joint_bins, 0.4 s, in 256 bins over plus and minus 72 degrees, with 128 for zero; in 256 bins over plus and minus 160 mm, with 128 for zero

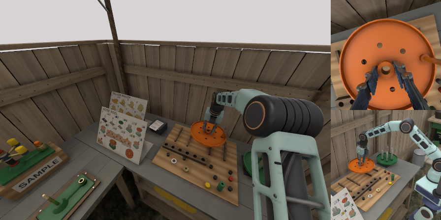R joints -26 45 4 72 -6 54 19, 604 308 174, 15 6 -99, 22 -97 -2, 39. Torso joints 423. Base. Camera -11 191 727, 64 52 -57, 63 -77 0

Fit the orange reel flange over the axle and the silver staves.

144 116 129 138 131 129 111 55 128 128 128 128
